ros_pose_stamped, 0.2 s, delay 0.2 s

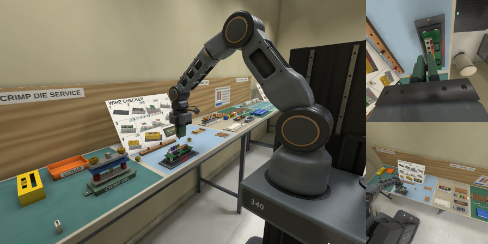R 100 -461 110, -1 -1 -100, -12 99 0, 8. Base. Camera 572 111 366, -63 -74 -26, -76 65 -3
pose: {position: {x: 0.1001, y: -0.4610, z: 0.1102}, orientation: {x: 0.059, y: -0.998, z: 0.002, w: 0.003}}
gripper: {position: 0.0084}
base: {forward: 0.0000, left: 0.0000, turn_left: 0.000}

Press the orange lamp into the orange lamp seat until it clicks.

pose: {position: {x: 0.0965, y: -0.4565, z: 0.0759}, orientation: {x: 0.060, y: -0.998, z: 0.003, w: 0.005}}
gripper: {position: 0.0000}
base: {forward: 0.0001, left: 0.0000, turn_left: 0.000}
